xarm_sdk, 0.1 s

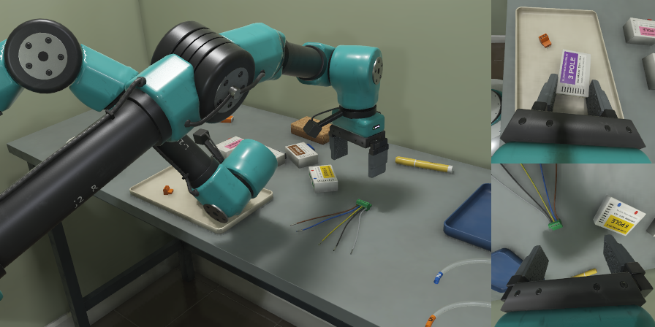R 822 -337 867, 0 -1 -100, 33 94 -1, 94. L 664 -85 809, 27 75 -60, 94 -33 0, 49. Camera -93 -788 1405, 69 56 -46, 59 -80 -8
right.set_servo_cartesian([822.2, -336.6, 867.5, -179.4, 0.1, 160.9])
right.set_gripper_position(850)
left.set_servo_cartesian([664.2, -85.2, 809.4, 179.7, -53.2, 70.9])
left.set_gripper_position(446)

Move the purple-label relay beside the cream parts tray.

right.set_servo_cartesian([822.3, -336.8, 867.3, -179.4, 0.1, 160.9])
left.set_servo_cartesian([664.2, -85.1, 806.5, 179.9, -52.7, 70.7])
left.set_gripper_position(611)
